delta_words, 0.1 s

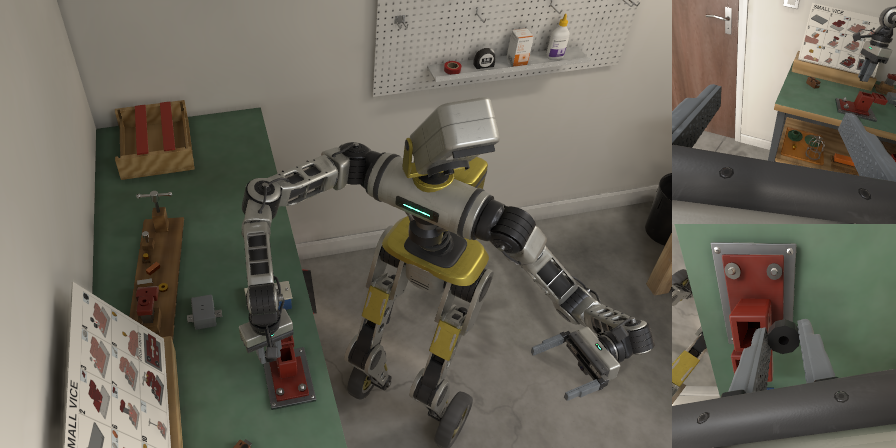R -151 1363 911, 0 100 1, -89 1 -45, 27. L 458 1247 793, -93 7 -37, -37 4 93, 110. Base. Camera 1497, 0 71 70, 100 0 0

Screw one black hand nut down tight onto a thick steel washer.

R right 13 down 46 near 17 ccw 1 close 27 L right 0 B500500500
